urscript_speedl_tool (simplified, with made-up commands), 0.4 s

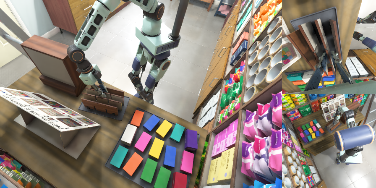R -172 713 501, 33 94 -8, 24 0 97, 19. Base. Camera 1656, 6 82 57, 100 -7 0

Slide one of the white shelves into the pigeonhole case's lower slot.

speedl(in_tool([0.001, -0.001, 0.005, -0.01, 0.00, -0.02]), a=5)
rq_move(255)
set_base([0.000, 0.000, 0.000])
